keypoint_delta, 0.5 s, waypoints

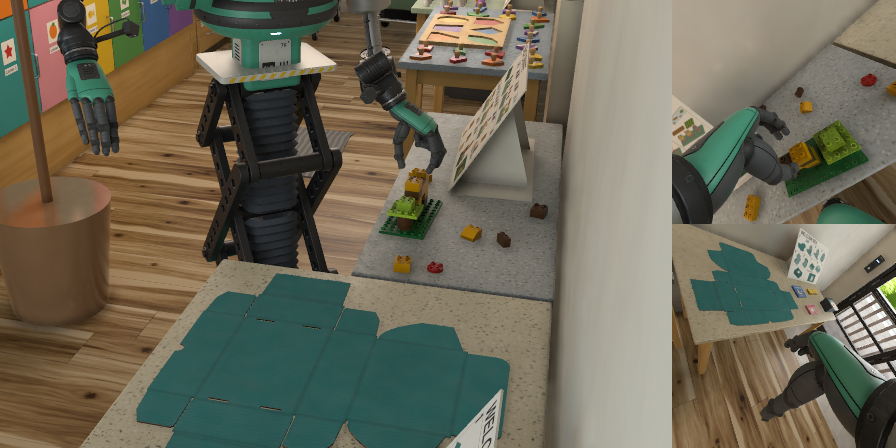R -412 577 1536, 0 100 0, 44 0 -90, 96, tips 15 -12 123, 21 106 124, 4 106 125, -13 107 122, -28 104 102. L 182 717 1768, 1 100 0, -95 1 31, 46, tips 15 -16 124, 23 -77 126, 7 -77 126, -10 -40 63, -22 -40 57. Base. Camera 843, 1 44 90, 100 -2 0

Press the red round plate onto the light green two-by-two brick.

R500501500500499500500499500 L500500501478501506522500490t500528499i491472498m500534453r500500502l500501502 B500500499
